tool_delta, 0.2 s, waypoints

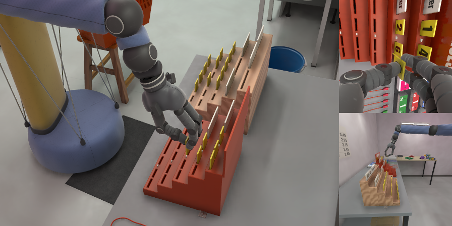R 3 821 764, 36 92 -13, 86 -38 -33, 0, tips 0 -2 172, 15 18 180, -15 17 180. Base. Camera 1054, -3 69 72, 100 4 0

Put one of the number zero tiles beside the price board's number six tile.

R483505518501499500500t500507496i500493498m500490496 B500500500
